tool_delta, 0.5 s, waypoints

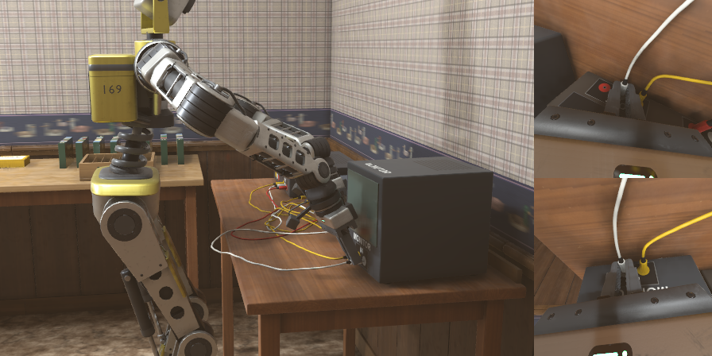R 186 451 1345, 44 90 1, -24 11 97, 10. L 196 452 1595, 35 90 -25, -14 31 94, 10. Base. Camera 489, 0 20 98, 100 1 0

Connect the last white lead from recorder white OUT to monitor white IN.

R482501504499496500490 L484503504500498501490
